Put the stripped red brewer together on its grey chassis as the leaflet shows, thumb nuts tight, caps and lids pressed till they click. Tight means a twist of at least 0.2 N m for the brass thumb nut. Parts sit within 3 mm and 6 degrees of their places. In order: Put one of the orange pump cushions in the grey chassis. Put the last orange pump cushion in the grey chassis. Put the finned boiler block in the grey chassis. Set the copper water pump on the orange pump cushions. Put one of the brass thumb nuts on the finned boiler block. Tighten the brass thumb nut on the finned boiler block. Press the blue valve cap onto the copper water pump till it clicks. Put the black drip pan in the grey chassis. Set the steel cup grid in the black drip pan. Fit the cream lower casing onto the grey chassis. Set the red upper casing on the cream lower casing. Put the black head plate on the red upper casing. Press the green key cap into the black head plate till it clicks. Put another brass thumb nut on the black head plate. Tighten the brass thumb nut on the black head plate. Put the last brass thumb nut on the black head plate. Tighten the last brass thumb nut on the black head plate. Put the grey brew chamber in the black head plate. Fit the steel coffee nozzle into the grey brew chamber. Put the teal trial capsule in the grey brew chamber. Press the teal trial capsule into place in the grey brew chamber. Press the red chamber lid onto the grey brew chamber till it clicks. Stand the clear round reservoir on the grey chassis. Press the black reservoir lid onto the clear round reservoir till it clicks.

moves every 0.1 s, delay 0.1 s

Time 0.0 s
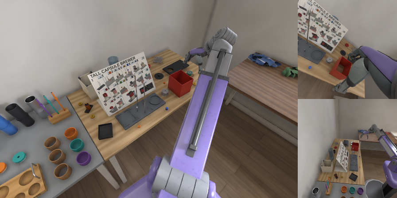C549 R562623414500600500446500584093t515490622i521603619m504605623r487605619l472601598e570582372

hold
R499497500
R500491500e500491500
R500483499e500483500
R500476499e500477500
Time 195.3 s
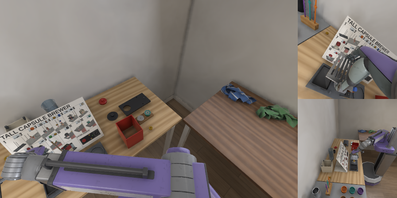C549 R378678301498600491442506581091t515492622i521598621m504597623r487598620l472592603e424624283

R496553486500498500500
R496549487500498501500
R497545488499498501500
R498537492
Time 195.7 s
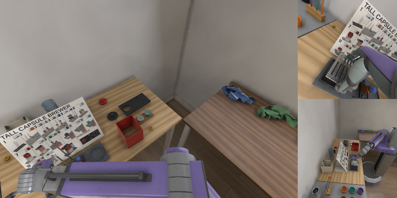C549 R375701295498600491439506579091t515492622i521598621m504597623r487598620l472592603e421643279

R499526496
R500513499500500500500
R501503500
hold
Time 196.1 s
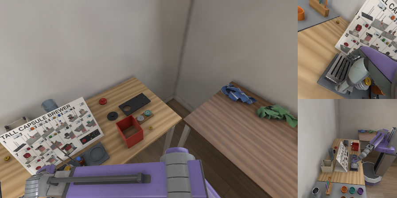C549 R375711293498600491439506579091t515492622i521598621m504597623r487598620l472592603e420653277

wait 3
R501499501
R501499502
hold
hold
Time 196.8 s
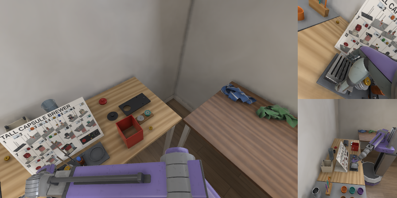C549 R375711293498600491439506579091t515492622i521598621m504597623r487598620l472592603e420653278

hold
R502502501499499502500
R502504501498498504500
R502505501498499504500
R501505500
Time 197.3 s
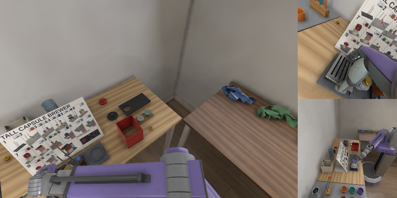C549 R375712293494599489437505578091t515492622i521598621m504597623r487598620l472592603e423655279

R501504500
R501502501
R501501502
R502500504
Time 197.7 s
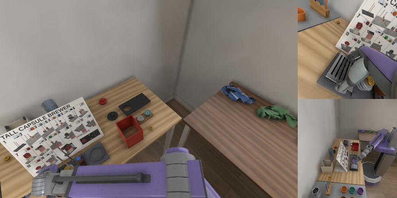C549 R375714294493599488437505578091t515492622i521598621m504597623r487598620l472592603e423656279

R502499504
R502499504
R501500502501500499500
R501501501503500499500
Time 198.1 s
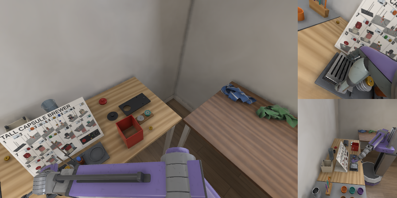C549 R375714295493599488437505578091t516492622i521598621m504597623r488598620l472592603e423656280

R501501500504500499500
R501501499505500499500
R501502499504500499500
R501503500504500499500
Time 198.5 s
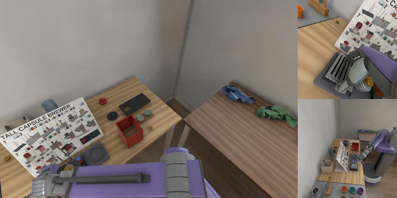C549 R375715295495600495437501578091t516492622i521598621m504597623r488597620l472592603e422657277

R501504499t498529502i500490502m500492500
R501504498
hold
hold
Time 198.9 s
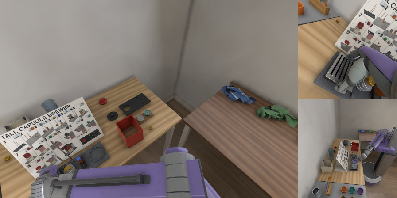C549 R375716294496600497437500578091t516492622i522598621m504598623r488597620l472592603e422658276

R500501500
hold
Rt498521502i500493501m500493500r500496501
R501501500t500507501i500498500m500498500r500499500
Rt501500500i500501500m500501500r500501500
R501500500t500499500l500501500
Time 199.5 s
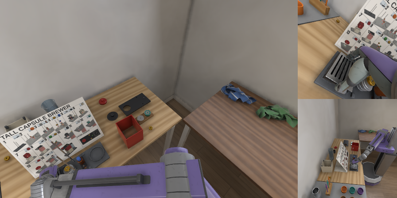C549 R375717294496600497437500578093t516490622i522599621m504599623r487598619l472592603e422659276

R501498500m500501500r500501500
R500497500t500499500i500501500m500501500r500501500l500502499
R500495500t500498499i500502499m500503500r500503500l500503499
R501488500t500495497i500507497m500507499r500507499l500506497
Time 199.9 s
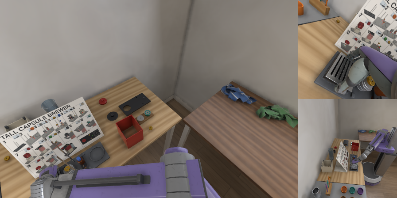C549 R375716294496600497437500578093t516489622i522600620m504600623r487600619l472594602e422658276

R501480501t499496498m500507499r500507499l500507496
R501471501t499499499i500504498r500505499l500505497
R501465500t499502501l500504497
R501464500l499503498
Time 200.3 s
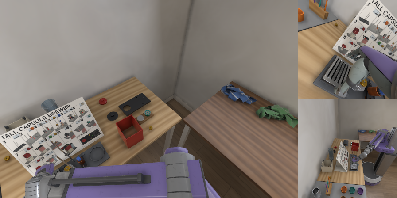C549 R375705294496600497437500578093t515486620i522606618m504607622r487608618l472601598e422649276

R501468500
R501480500
hold
R500499501
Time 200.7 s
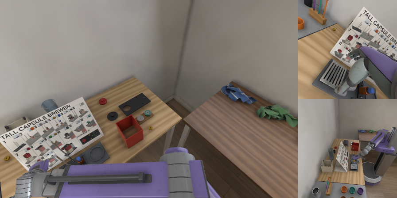C549 R375696294496600497437500578093t515487620i522606617m504607622r487608618l471604597e423642276

hold
hold
hold
B500502500
B499509500
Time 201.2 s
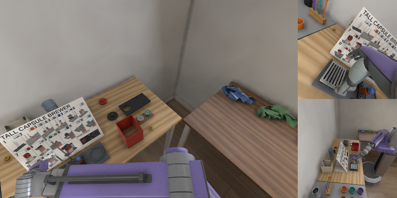C549 R375696294496600497437500578093t515487620i522606617m504607622r487608618l471604597e423642276

B498519500
B497529500
B495539500
B494546500
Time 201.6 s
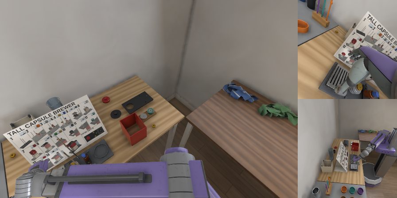C549 R375696294496600497437500578093t515487620i522606617m504607622r487608618l471604597e422642275

B494552500
B494558500
B493560500
B493561500
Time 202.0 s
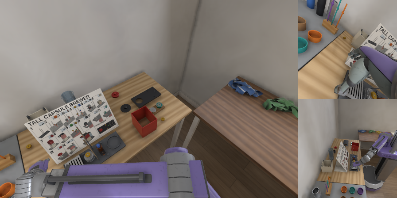C549 R375696294496600497437500578093t515487620i522606617m504607622r487608618l471604597e423642276

B493561500
B494558500
B494553500
B494547500
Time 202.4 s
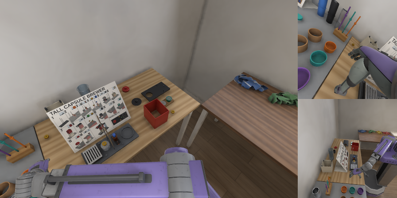C549 R375696294496600497437500578093t515487620i522606617m504607622r487608618l471604597e425642278

B495539500
B497530500
B498521500
B499510500
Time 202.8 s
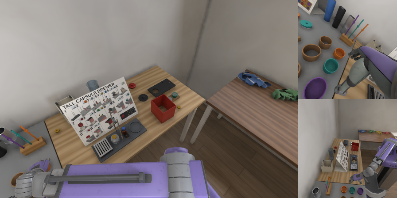C549 R376696295496600497437500578093t515487620i522606617m504607622r487608618l471604597e424641277

hold
hold
hold
hold
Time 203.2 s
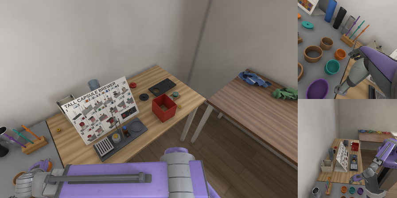C549 R375696294496600497437500578093t515487620i522606617m504607622r487608618l471604597e423641276

hold
hold
R500487515499506501500t500498499i500502499m500503498r500503498l500503498
R498475530498512501500t500494497i500506497m500506496r500506496l500506496
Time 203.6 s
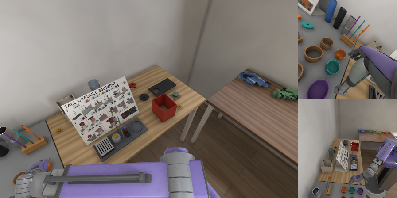C549 R375695295496600497438500578093t515487620i522607617m504607622r487608618l471604597e423642276

R497469540498515501500t500491496i500509494m500509494r500506496l500508493
R497468543498516502500t499490496i500510493m500511493r500506495l500508493
R497466545498517502500t499490494i500510492m500511492r500512492l499509491
R497465546498518502500t501492494i500509493m500509493r500509494l499507493
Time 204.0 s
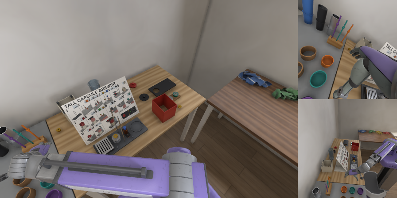C549 R374682312492600495457502590093t514476616i522617611m504619614r487616613l471613589e419632286

R497466545498518502500t501495495r500508494l499505495
R497466545499518503500
R497466545499518503500t500499497
R497466545499518503500
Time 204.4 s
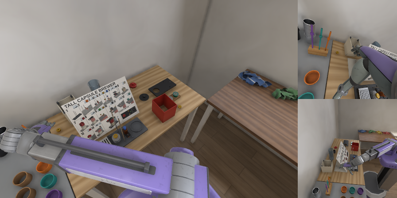C549 R372668330487599494482504598093t515469610i522624605m504626609r487626605l470620583e413620299

R497467546499518503500t500499499
R497469547500518503500
R497476547500519503500
R497483547500519503500
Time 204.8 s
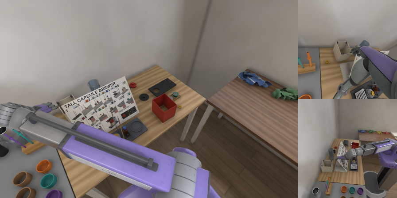C549 R370654350482598496509505600093t515469609i522624605m504626609r487626605l470620583e405608314

R497493548500519503500
R497501548500519503500
R497511548500519503500
R497519546501519503500
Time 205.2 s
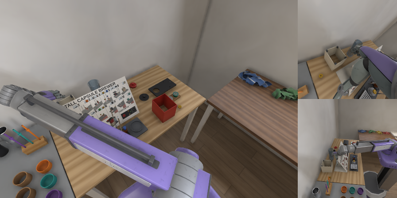C549 R368653371477597501536507593093t515468609i522624605m504626609r487626605l470620583e397605331

R497527545501518504500
R498533542501517504500
R498537539501516503500
R498539536501515502500
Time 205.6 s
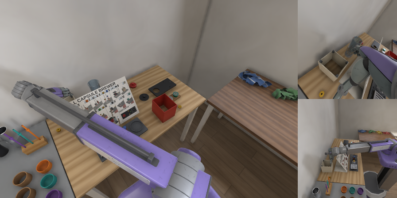C549 R367666390474596508559509580093t515468609i522624605m504626609r487626605l470620583e390615347

R498540532501513502500
R499538526501510502500
R500532516501506501500
R501524507501503501500
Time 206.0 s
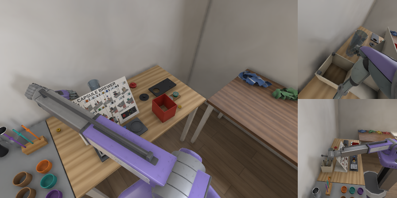C549 R365684403473595514572510569093t515468609i522624605m504626609r487626605l470620583e383633361

R501512502
hold
hold
hold
hold
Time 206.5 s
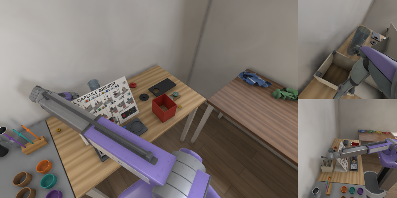C549 R365688404473595515572510568093t515468609i522624605m504626609r487626605l470620583e383636362

R501498499
R501498498
hold
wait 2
R502509500t500503502i499496503m500496503r500496503l501497504
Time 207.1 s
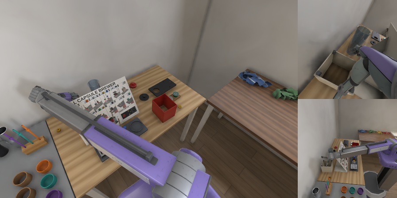C549 R365688404473595515572510568093t515468609i522624605m504626609r487626605l470620583e383636361

R503518500t500504505i499494504m500495504r500495504l501496505
R503520500t500504505i500494504m500495504r500495504l501495505
R503517500t500504504i500495504m500495504r500496504l501495505
R502514500t500505503m500495504r500496503l501496504
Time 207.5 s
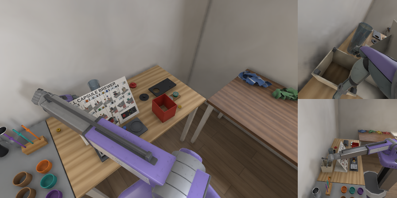C549 R366694404473595515572510568093t515472613i521619609m504621612r487622609l471615587e383642362

R502510500i500496503m500495504r500494504l501496503
R501507500500501500500i500495503m500495503r500498501l500499500
R501505500t500499499i500495503m500495503
R500504499t499497498i500498502m500495503l499501499
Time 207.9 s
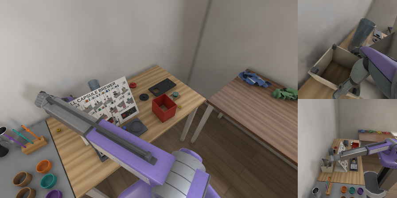C549 R366698404473595515573510568093t516475615i521614613m504615617r488618612l472613590e383646362

Ri500501499m500495503l499504497
Rm500495503
Rm500497501
Rt502513506i500492504r500499501l500499501
